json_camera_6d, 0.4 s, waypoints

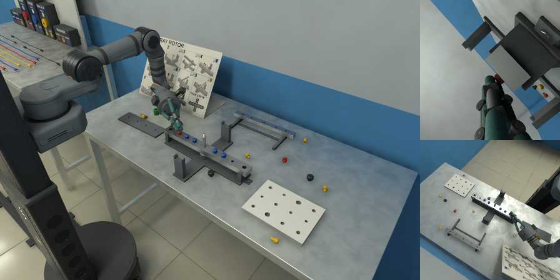R -122 -49 1205, 35 64 -68, -3 74 68, 3. Base. Camera 777, -1 -79 -61
{"arm": {"position": [-0.122, -0.049, 1.205], "rotation": [-0.936, 0.219, -0.277, -0.028, 0.736, 0.677], "gripper": 0.003}, "base": [0.000, 0.000, 0.000]}

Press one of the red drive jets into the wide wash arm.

{"arm": {"position": [-0.122, -0.041, 1.211], "rotation": [-0.935, 0.216, -0.280, -0.035, 0.733, 0.680], "gripper": 0.006}, "base": [0.000, 0.000, 0.000]}
